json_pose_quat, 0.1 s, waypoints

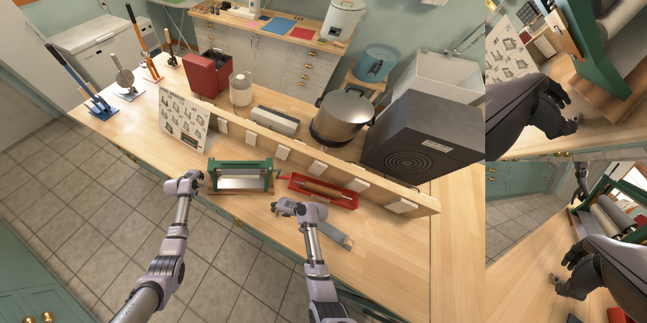R 415 -187 47, 0 5 -100, 50 86 5, 34, tips 15 23 124, 23 72 125, 5 71 125, -11 40 66, -27 38 60. L 584 246 47, 3 -4 -100, -97 26 -4, 34, tips 15 -22 124, 23 -71 125, 5 -71 125, -11 -40 66, -27 -38 60. Base. Head 0 60. Camera 227 0 902, 50 0 -87, 0 -100 0
{"right": {"position": [0.415, -0.187, 0.047], "rotation": [0.005, -0.259, -0.966, -0.025], "gripper": 0.034, "thumb": [0.015, 0.023, 0.124], "index": [0.023, 0.072, 0.125], "middle": [0.005, 0.071, 0.125], "ring": [-0.011, 0.040, 0.066], "little": [-0.027, 0.038, 0.060]}, "left": {"position": [0.584, 0.246, 0.047], "rotation": [0.001, -0.608, 0.793, -0.026], "gripper": 0.034, "thumb": [0.015, -0.022, 0.124], "index": [0.023, -0.071, 0.125], "middle": [0.005, -0.071, 0.125], "ring": [-0.011, -0.040, 0.066], "little": [-0.027, -0.038, 0.060]}, "base": [0.000, 0.000, 0.000], "head": [0.000, 1.048]}

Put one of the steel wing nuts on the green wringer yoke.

{"right": {"position": [0.415, -0.187, 0.048], "rotation": [0.005, -0.260, -0.965, -0.024], "thumb": [0.015, 0.022, 0.125], "index": [0.023, 0.070, 0.125], "middle": [0.005, 0.071, 0.124], "ring": [-0.012, 0.040, 0.065], "little": [-0.028, 0.038, 0.058]}, "left": {"position": [0.583, 0.246, 0.047], "rotation": [-0.004, -0.612, 0.790, -0.030], "thumb": [0.015, -0.022, 0.125], "index": [0.023, -0.072, 0.125], "little": [-0.027, -0.037, 0.060]}}
